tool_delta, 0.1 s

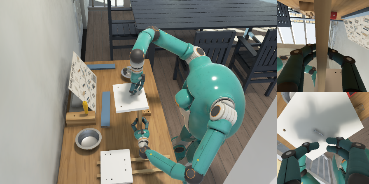R 22 891 957, 2 100 0, 47 -1 88, 16, tips 0 -17 130, 12 16 131, -12 16 131. L 47 1140 960, -14 -1 99, -99 1 -14, 11, tips 0 14 145, 12 -15 146, -12 -14 146. Base. Camera 1283, 2 68 73, 100 -4 0

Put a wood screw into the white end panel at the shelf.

R505496501501499472499t500501501i500500500m500500500 L499500500500500500489t500469482i500533481m500530483 B500500500
